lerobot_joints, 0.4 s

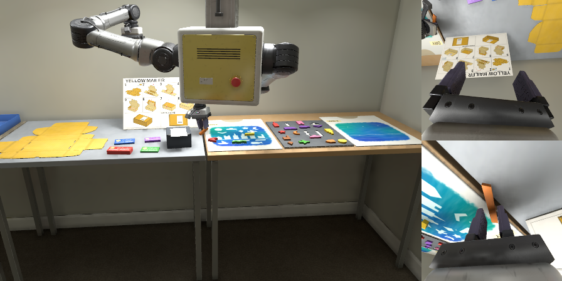R joints 65 -12 -101 75 64 -89 109, 394 159 40, 6 -17 -98, 30 94 -15, 23. L joints 6 102 12 108 108 -103 21, 366 515 446, 0 0 -100, 0 100 0, 94. Torso joints 389. Base. Camera -1267 -189 613, 92 17 -36, 18 -98 -1
{"right_j1.pos": 64.6, "right_j2.pos": -11.8, "right_j3.pos": -101.3, "right_j4.pos": 74.8, "right_j5.pos": 64.0, "right_j6.pos": -88.6, "right_j7.pos": 108.7, "right_grip.pos": 25, "left_j1.pos": 6.1, "left_j2.pos": 102.4, "left_j3.pos": 12.0, "left_j4.pos": 108.1, "left_j5.pos": 107.9, "left_j6.pos": -103.1, "left_j7.pos": 20.8, "left_grip.pos": 100, "t1.pos": 389.0, "forward.pos": 0.0, "left.pos": 0.0, "turn_left.pos": 0.0}

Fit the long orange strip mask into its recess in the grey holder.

{"right_j1.pos": 63.1, "right_j2.pos": -12.1, "right_j3.pos": -101.7, "right_j4.pos": 72.3, "right_j5.pos": 64.0, "right_j6.pos": -87.6, "right_j7.pos": 107.2, "right_grip.pos": 25, "left_j1.pos": 6.1, "left_j2.pos": 102.4, "left_j3.pos": 12.0, "left_j4.pos": 108.1, "left_j5.pos": 107.9, "left_j6.pos": -103.1, "left_j7.pos": 20.8, "left_grip.pos": 100, "t1.pos": 389.0, "forward.pos": 0.1, "left.pos": 0.0, "turn_left.pos": 0.0}
